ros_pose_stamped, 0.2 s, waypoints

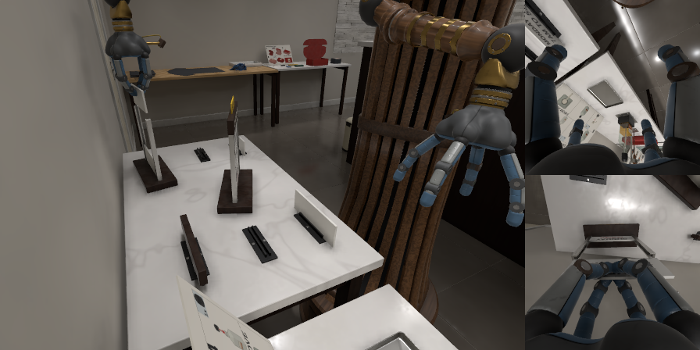R 562 -725 326, 0 3 -100, 89 45 2, 5, tips 0 -11 178, 11 -1 176, -2 13 177, -12 2 178. L 389 207 209, 25 -3 -97, -94 22 -25, 195, tips 0 110 179, 110 0 179, 0 -110 179, -110 0 179. Base. Camera 1022 234 519, -67 -58 -47, -65 76 0
right_pose: {position: {x: 0.5622, y: -0.7251, z: 0.3259}, orientation: {x: -0.526, y: -0.850, z: -0.015, w: 0.007}}
right_gripper: {position: 0.0047}
right_thumb: {thumb_x: 0.0000, thumb_y: -0.0114, thumb_z: 0.1777}
right_index: {index_x: 0.0109, index_y: -0.0012, index_z: 0.1764}
right_middle: {middle_x: -0.0017, middle_y: 0.0129, middle_z: 0.1772}
right_ring: {ring_x: -0.0123, ring_y: 0.0024, ring_z: 0.1777}
left_pose: {position: {x: 0.3891, y: 0.2068, z: 0.2091}, orientation: {x: -0.618, y: 0.775, z: -0.092, w: 0.091}}
left_gripper: {position: 0.1954}
left_thumb: {thumb_x: 0.0000, thumb_y: 0.1098, thumb_z: 0.1788}
left_index: {index_x: 0.1098, index_y: 0.0000, index_z: 0.1788}
left_middle: {middle_x: 0.0000, middle_y: -0.1098, middle_z: 0.1788}
left_ring: {ring_x: -0.1098, ring_y: 0.0000, ring_z: 0.1788}
base: {forward: 0.0000, left: 0.0000, turn_left: 0.000}

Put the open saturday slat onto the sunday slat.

right_pose: {position: {x: 0.5618, y: -0.7277, z: 0.3183}, orientation: {x: -0.526, y: -0.850, z: -0.022, w: 0.011}}
right_gripper: {position: 0.0000}
right_thumb: {thumb_x: -0.0020, thumb_y: 0.0136, thumb_z: 0.1597}
right_index: {index_x: -0.0191, index_y: 0.0087, index_z: 0.1534}
right_middle: {middle_x: 0.0043, middle_y: -0.0221, middle_z: 0.1492}
right_ring: {ring_x: 0.0247, ring_y: -0.0105, ring_z: 0.1477}
left_pose: {position: {x: 0.3890, y: 0.2065, z: 0.2092}, orientation: {x: -0.618, y: 0.775, z: -0.091, w: 0.091}}
left_index: {index_x: 0.1099, index_y: 0.0000, index_z: 0.1788}
left_middle: {middle_x: 0.0000, middle_y: -0.1099, middle_z: 0.1788}
base: {forward: 0.0001, left: 0.0000, turn_left: 0.000}
